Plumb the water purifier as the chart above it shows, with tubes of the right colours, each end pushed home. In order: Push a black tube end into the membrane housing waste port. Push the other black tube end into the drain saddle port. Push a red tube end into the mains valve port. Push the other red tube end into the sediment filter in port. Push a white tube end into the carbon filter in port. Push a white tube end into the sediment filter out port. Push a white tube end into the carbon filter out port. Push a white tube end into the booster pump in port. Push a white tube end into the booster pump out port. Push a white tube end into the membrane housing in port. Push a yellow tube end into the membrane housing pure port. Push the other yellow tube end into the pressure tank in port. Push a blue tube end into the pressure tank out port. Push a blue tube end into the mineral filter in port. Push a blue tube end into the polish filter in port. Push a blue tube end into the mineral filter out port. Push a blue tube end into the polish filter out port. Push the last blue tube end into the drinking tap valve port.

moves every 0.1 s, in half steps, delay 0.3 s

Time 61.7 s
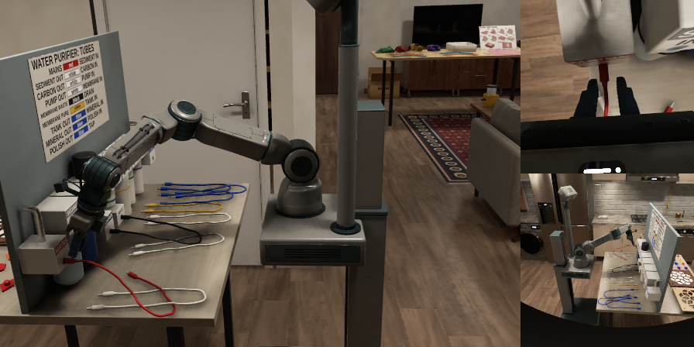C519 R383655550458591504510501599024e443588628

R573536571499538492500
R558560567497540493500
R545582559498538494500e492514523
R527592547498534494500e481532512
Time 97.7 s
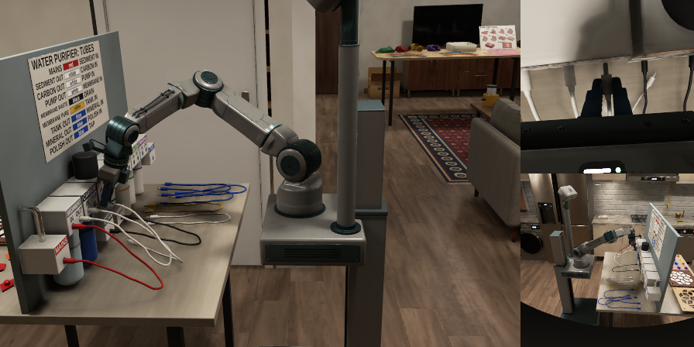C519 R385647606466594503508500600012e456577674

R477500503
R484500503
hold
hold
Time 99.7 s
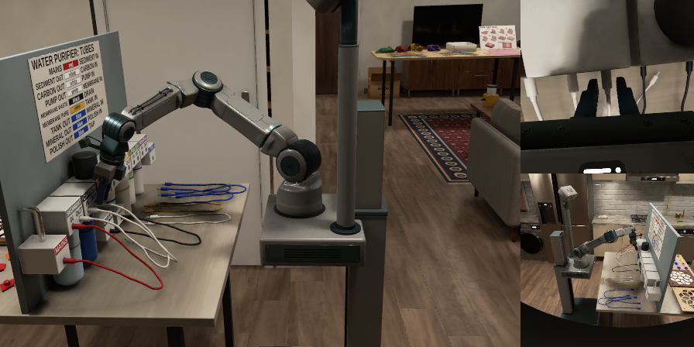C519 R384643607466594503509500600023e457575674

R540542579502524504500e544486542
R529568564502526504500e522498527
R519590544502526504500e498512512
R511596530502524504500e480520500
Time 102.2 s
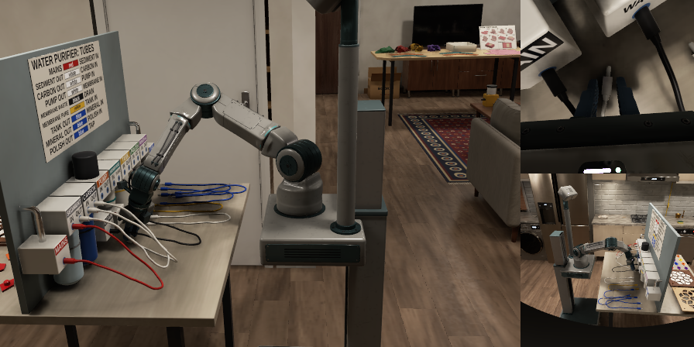C519 R392689637464591520551500586023e455588686

R500508500501500497500
R498512501
R498512501
R498512501
R500512500
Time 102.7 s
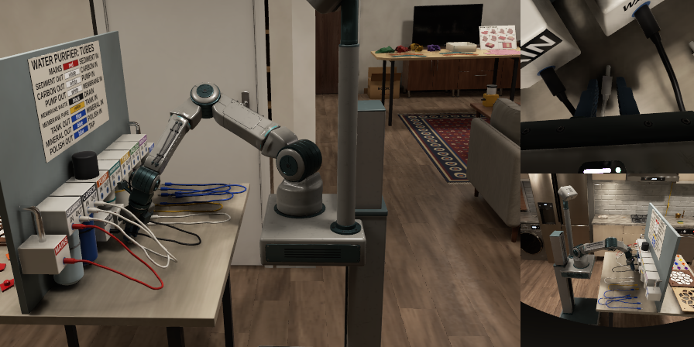C519 R392690637465591521551500586023e454589686

hold
R500502500
hold
hold
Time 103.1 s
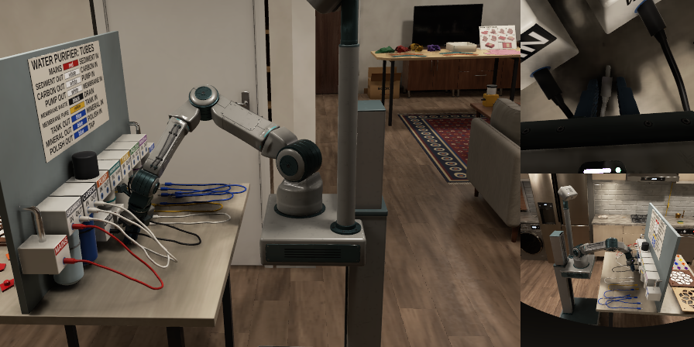C519 R392692637466592521551499586023e453590685

R500500500500500500476
Re499506503
hold
hold
R502492499
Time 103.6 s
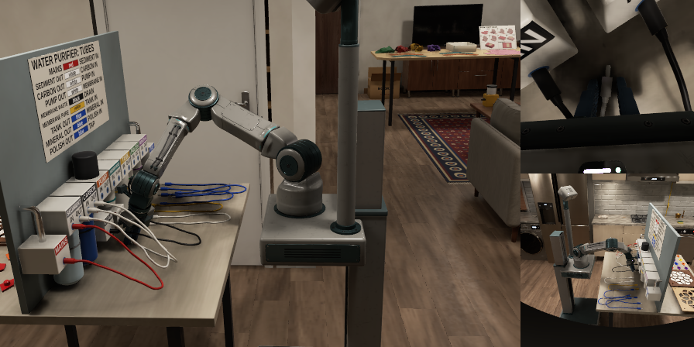C519 R392692637466592521551500586012e453590686

R507468497
R513440490500494500500
R515412485500484500500e537444506
R515398479500474500500e546440511
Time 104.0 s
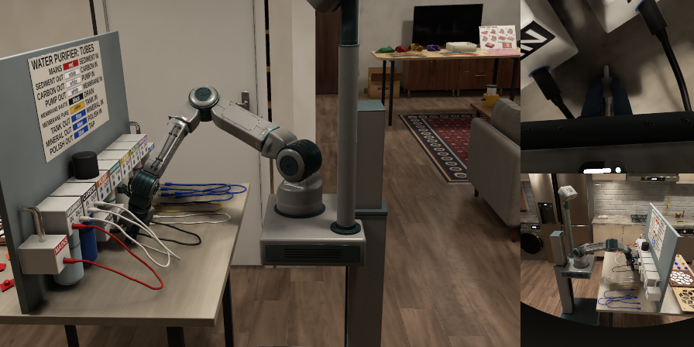C519 R392692637466592521551499586012e454590686

R514390477501468502500e553440512
R514392472501464502500e555444512
R514390470500462500500e553452512
R506396469500464500500e542462508
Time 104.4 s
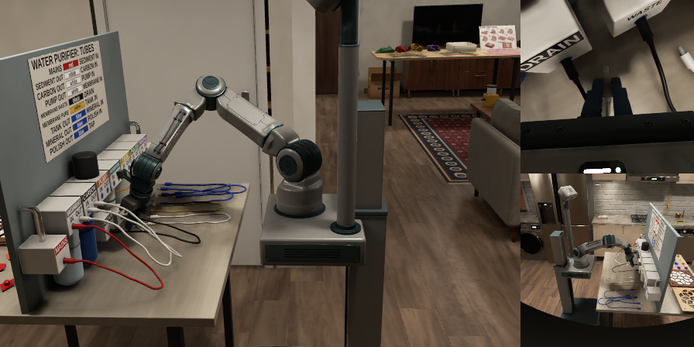C519 R394677635463591517542500591012e460580687

R491412463500472500500e519478499
R478438457500480500500
R466470460
R468492470
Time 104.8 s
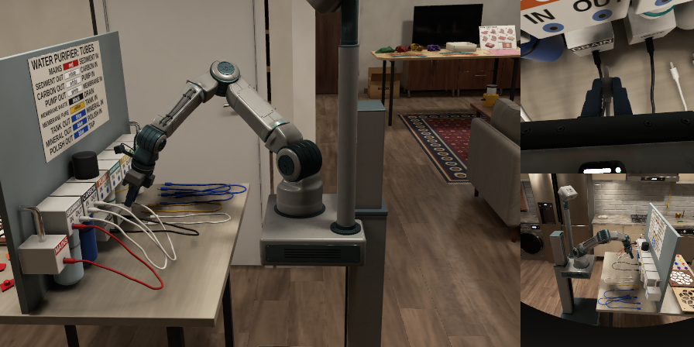C519 R397655629459591508518500598012e471570689

R481502486
hold
hold
hold
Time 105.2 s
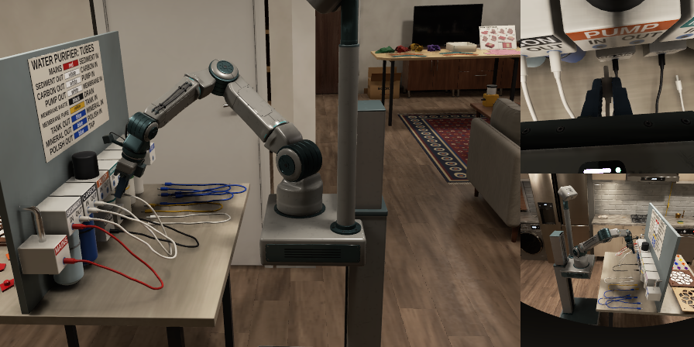C519 R391647621459591504509500600012e467570685

hold
R500500500
hold
hold
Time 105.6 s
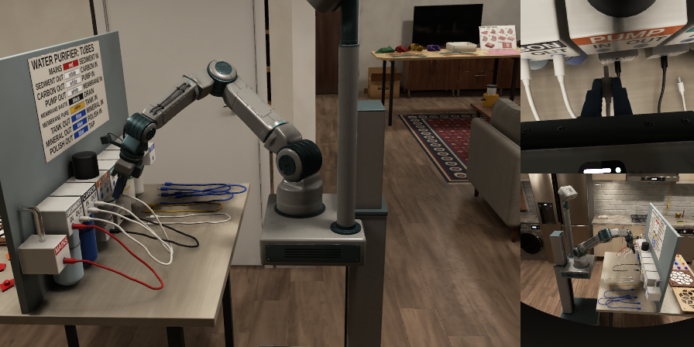C519 R390647621458591504509500600012e467570685

R491500499499498498500
R483500501
R478502500
R481500501499500498500
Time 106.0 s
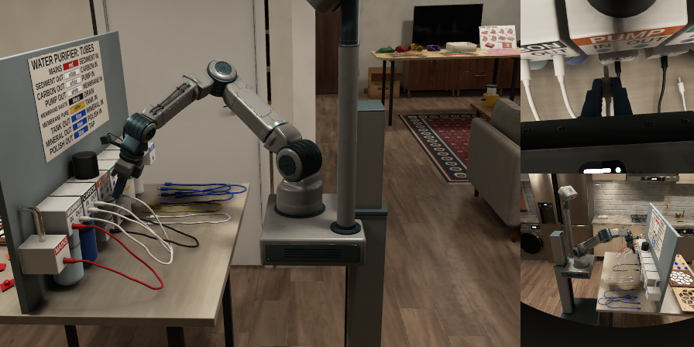C519 R390647621458591504509500600012e467570685

R483498501
R481498501e488512498
R481500501e488514498
R479500502e488512497
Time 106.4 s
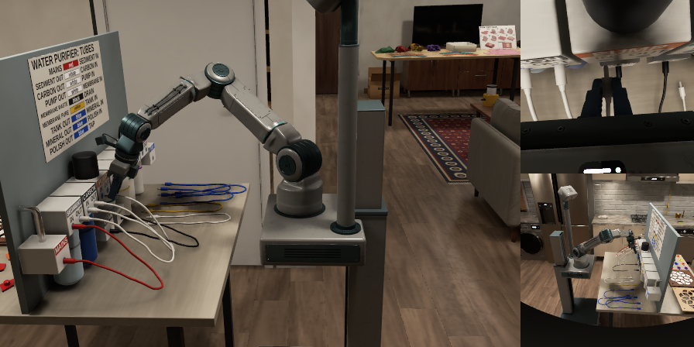C519 R386647621460592503508500600012e465572684

R477500501e489510494
R475500502501500502500e489510494
R477500503
hold
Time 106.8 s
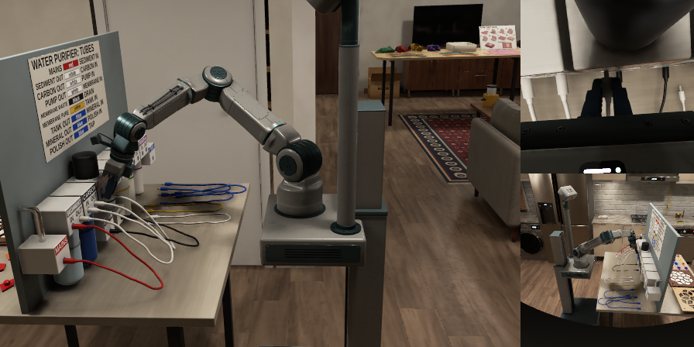C519 R383647621460592503508500600012e463574684

hold
R496500500
R504500498
R504500500
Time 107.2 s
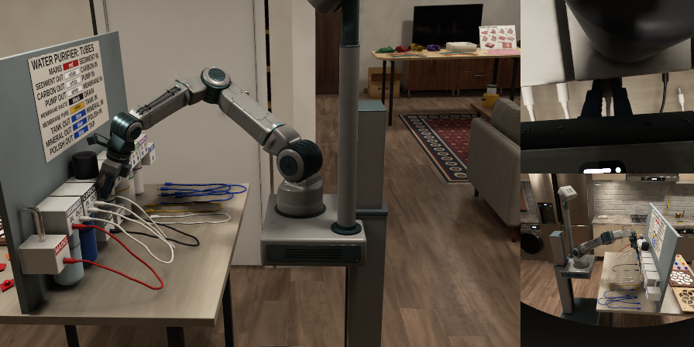C519 R382647621461592504508499600012e462575683

R504500500
hold
R504500498
hold
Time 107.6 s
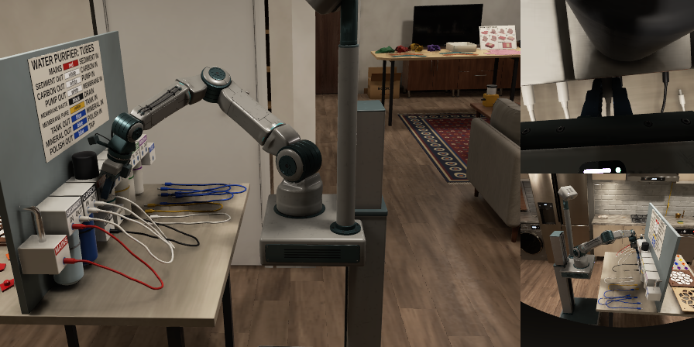C519 R382647621459591503508500600012e463574684

R504500498500500500515
R504500498500500500511
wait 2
R507488501
R517466504
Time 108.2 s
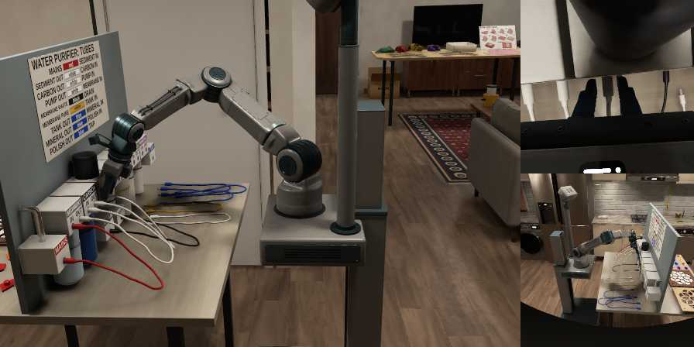C519 R382647621459591503508500600023e463574684

R537452517500498500500
R558454539499496498500e559470542
R572470563499496498500e574476562
R576488577499494498500
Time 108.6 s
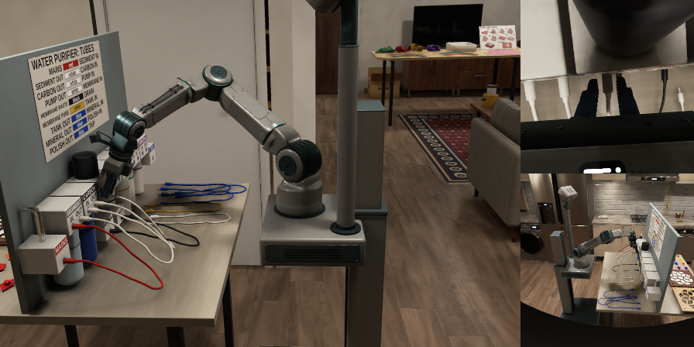C519 R384643621459591503508500600023e467570685

R571510581500494496500
R561528583500494496500e571508566
R547546585500494496500e558524565
R533562584500492496500e545536561
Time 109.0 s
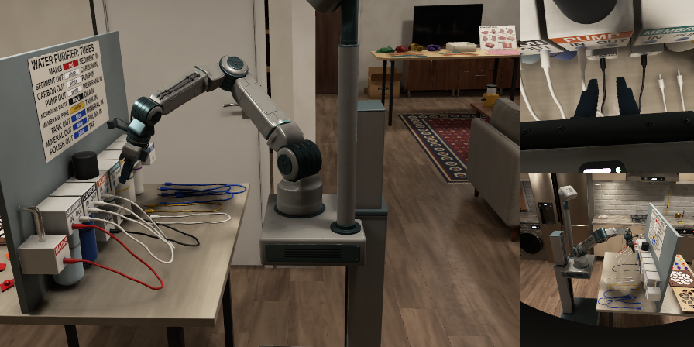C519 R398638634460592502504500600023e483566697

R521574580500492496500e531540554
R515580576500492496500e523546549
R511584571500494496500e517548545
R507586569501494497500e513550540
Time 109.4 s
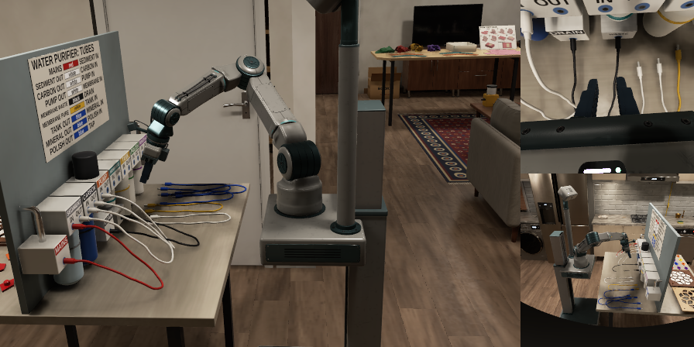C519 R407648650462593500499500600023e493572710

R505588559501494497500e506550534
R502588545501496497500e496550528
R496578528501498497500e486544519
R494566511e478536509
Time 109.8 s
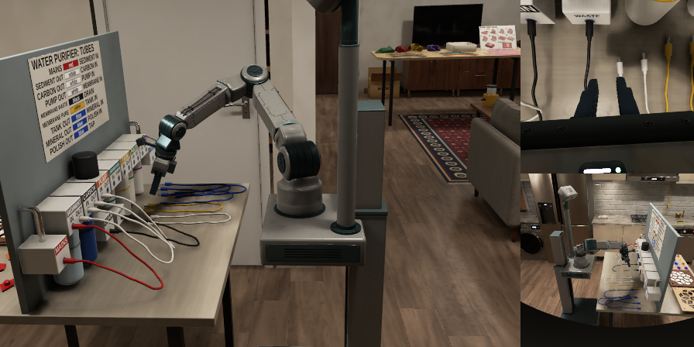C519 R409665664465593498494500600023e495582718

R494544502
R498522501500498500500
hold
R501498502500500500500
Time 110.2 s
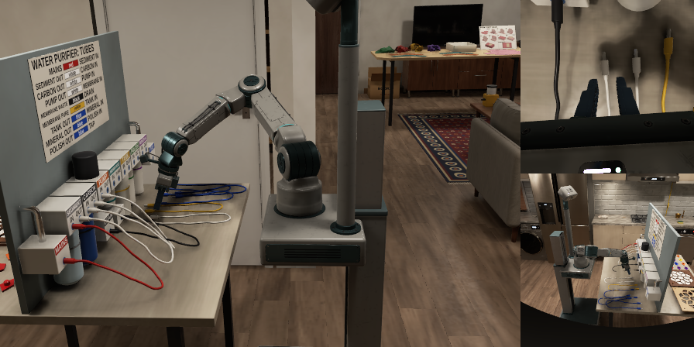C519 R409680669466594497493500600023e492590721

hold
R497502499
R491518493
R483536490500502500500
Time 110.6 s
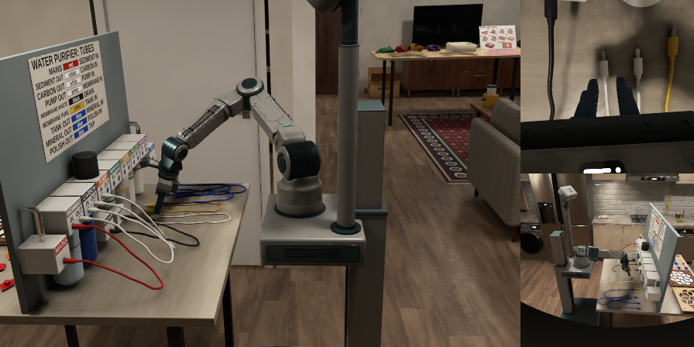C519 R409681669466594497492500600023e492590721

R478546490
R481544495e471534499
R487534499e478530500
R491526499e485522500
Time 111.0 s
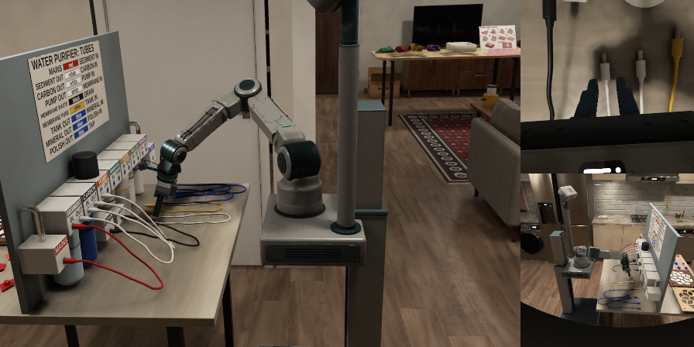C519 R406686668466594497493500600023e487594720

R495514498e491510499
hold
hold
hold
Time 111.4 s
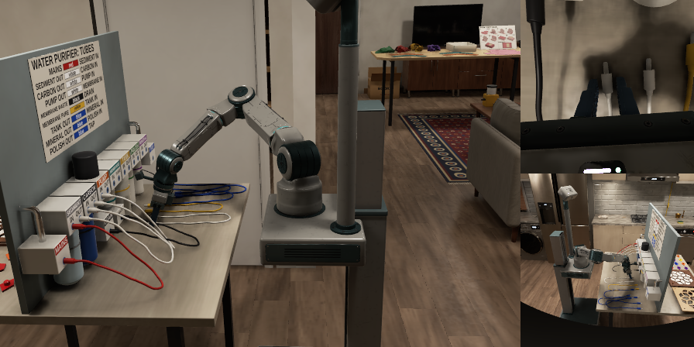C519 R404692667466594497493500600023e484598720

R501500502501500502476
hold
hold
hold
R501488497
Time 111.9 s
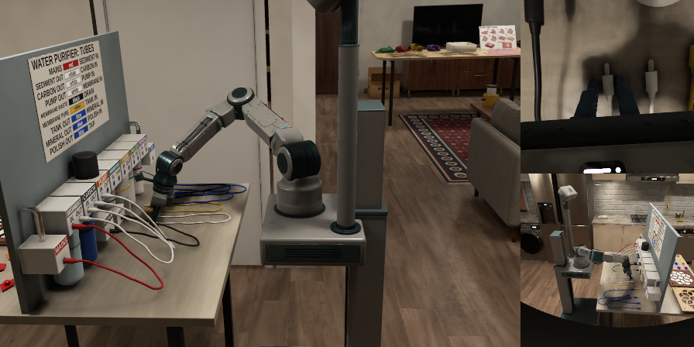C519 R404692668465594498493500600013e484598720

R505464496
R505436487500502500500e516458491
R504414472500506500500e509450481
R499406457499508498500e501444471
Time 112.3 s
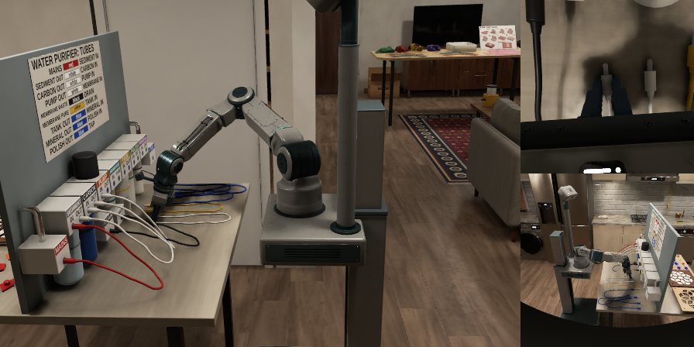C519 R404690667465594498493500600012e485596720

R494404444500508500500e491442463
R491406437500510500500e485444459
R489406433500510500500e483448455
R486410432500510500500e480452452
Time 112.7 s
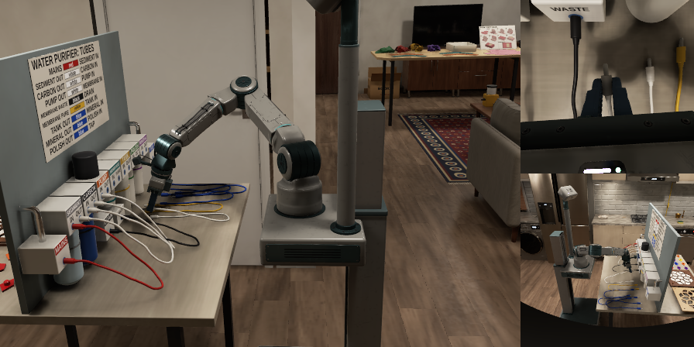C519 R404674661466594499497500600012e486588717

R482414432500510500500e476458449
R475428430500510500500e467466447
R467448432500508500500e458480446
R462472440
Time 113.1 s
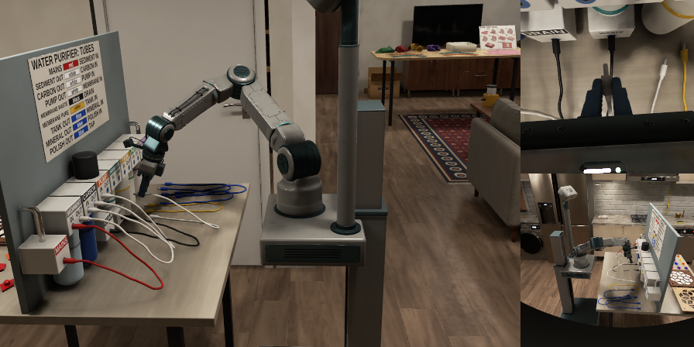C519 R401654647465594502505499600012e482575705

R463492453
R474502470
R487502486498500501500
R497500497
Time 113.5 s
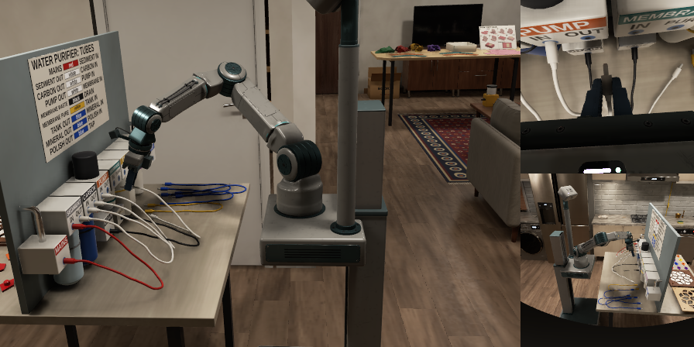C519 R394647635466594504509499600012e473573695

hold
hold
R491500499
R482500499499500498500
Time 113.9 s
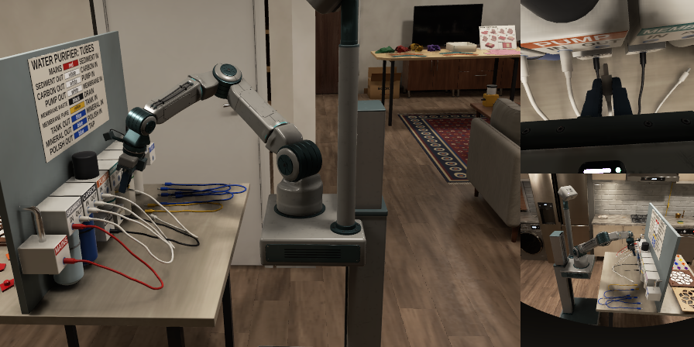C519 R392647633465594503509500600012e471573694

R478500499
R480500500
R483498501
R484500503e488512498
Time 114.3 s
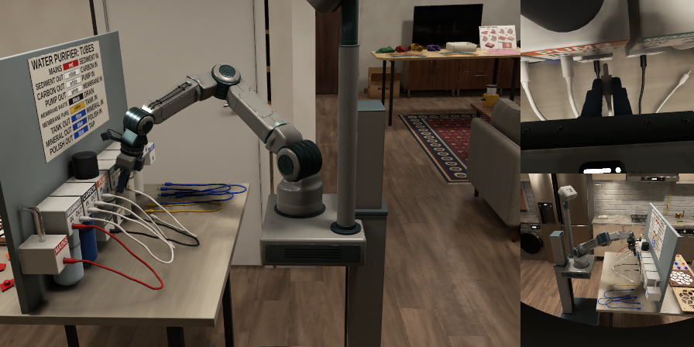C519 R389647633466594503509500600012e469574693

R481500501e486512497
R479500502e487510495
R477498503e486508493
R475500502501500502500
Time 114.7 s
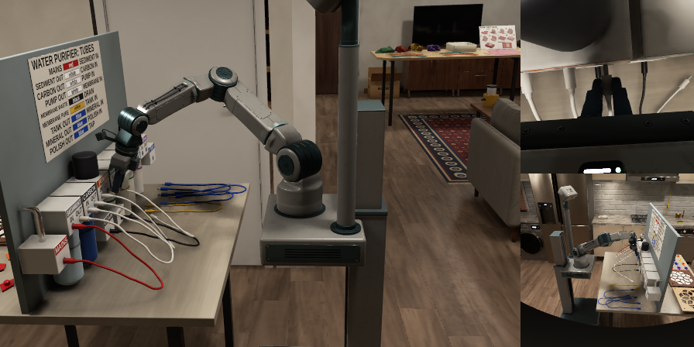C519 R386647633466594503509500600012e467576692

R479500502
R484500503
hold
hold
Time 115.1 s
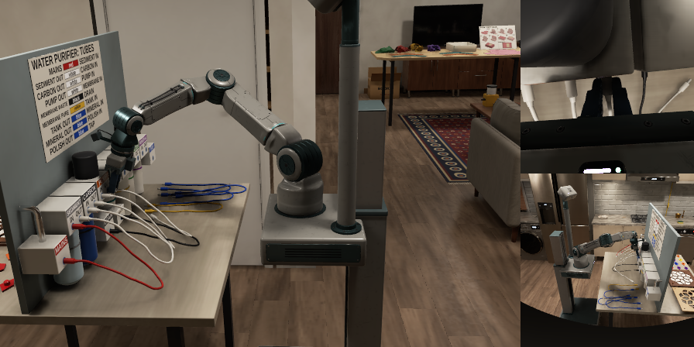C519 R383647633467594503508499600012e465578691

R496500502
R503500501
R504500500
hold
hold
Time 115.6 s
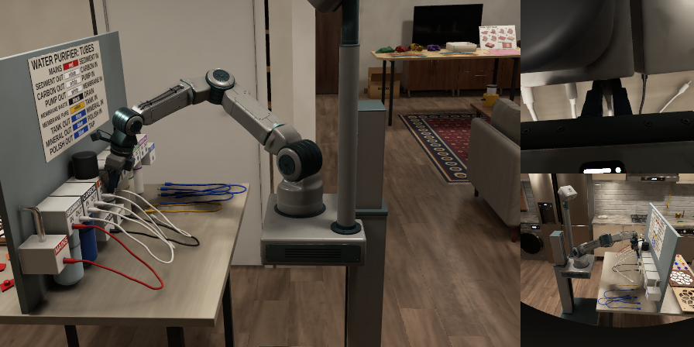C519 R383647633466594503508500600012e465578691

R504498500500500500515
R504498500500500500512
hold
R499500498
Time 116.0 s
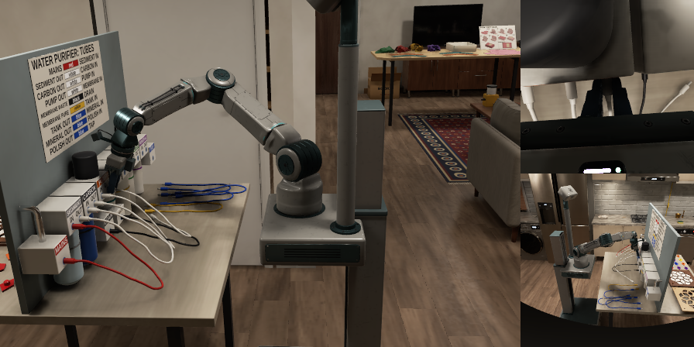C519 R383647633465594503508500600015e466577692

R504488500
R517464504
R538448523500506500500e541470515
R557452552500516500500e564464529
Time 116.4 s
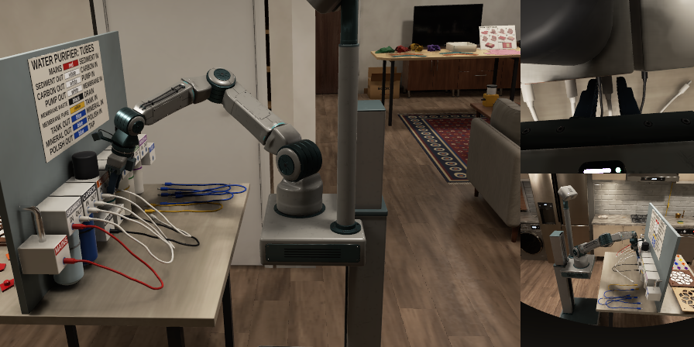C519 R384647633465594503508500600024e466577692

R566476580500526500500e580464540
R568500595500534500500e582470539
R558528597499538498500e567480535
R543550591499540498500e547492528
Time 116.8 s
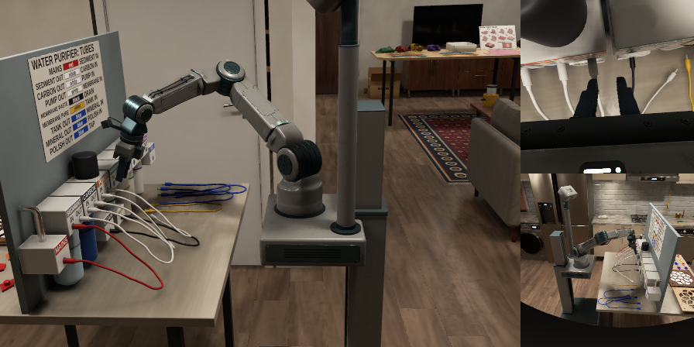C519 R392638640466594506515500599024e474571695

R528568582500540500500e524502520
R518582573500540500500e504514516
R512590569500540500500e490522513
R507594569500538500500e482530514
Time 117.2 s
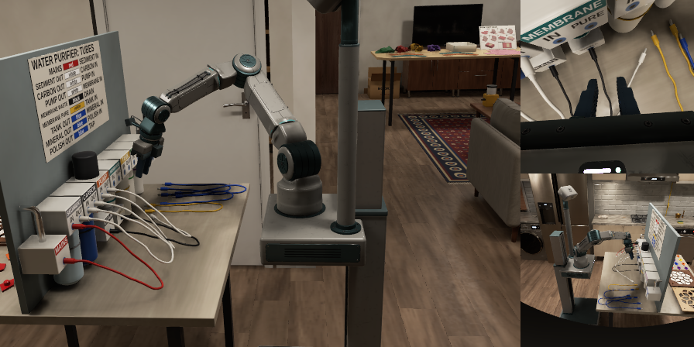C519 R403647660469594515544500590024e489567703

R505596563500536500500e477536516
R502596551500530500500e469542515
R500588535500524500500e468542511
R497572519500514500500e469540509
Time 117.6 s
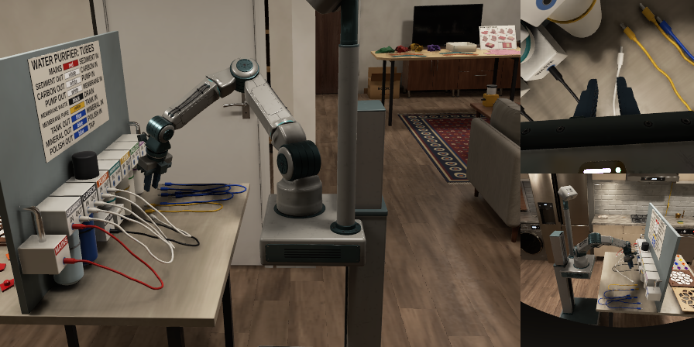C519 R405665674474594523566500575024e486573706

R498548510500508500500
R499522503
hold
hold
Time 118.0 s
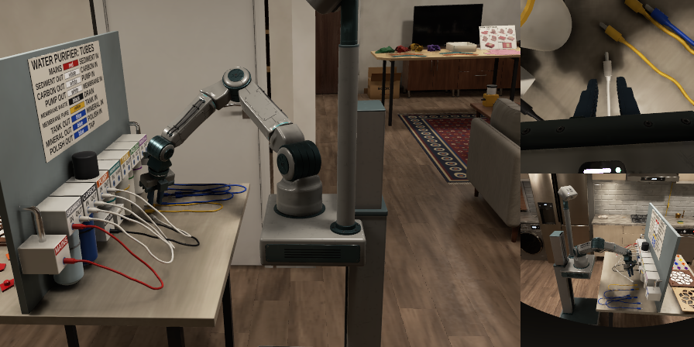C519 R405679679477594525574500567024e481579708

R500500500
R498504501
R494520507
R490536513
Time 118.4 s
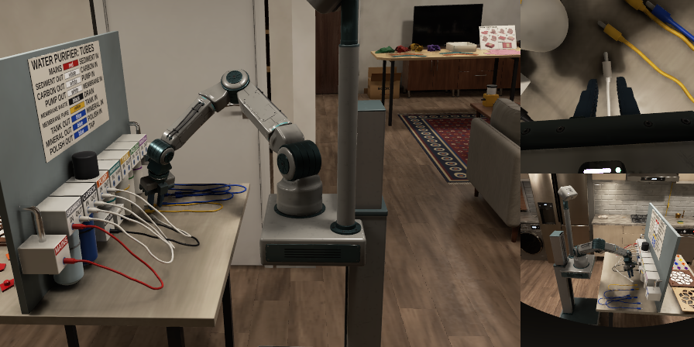C519 R405681679477594525575500566024e480581708

R487546514503500501500
R488544514e482534508
R491536510
R495526509
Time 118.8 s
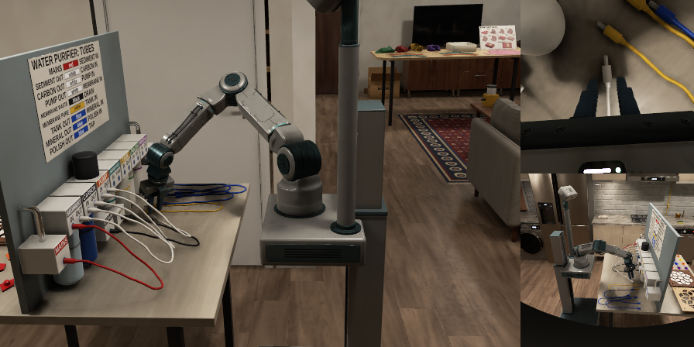C519 R404686681478594525575500566024e478583709

R497514503500498500500
hold
hold
hold
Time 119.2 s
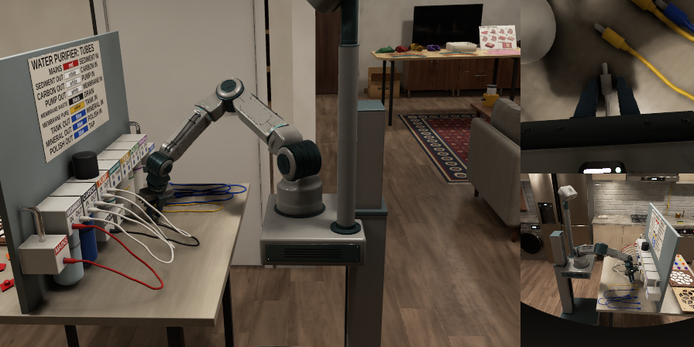C519 R402693682477594526575500566024e475589710

R500500500500500500476
hold
hold
hold
R501488497
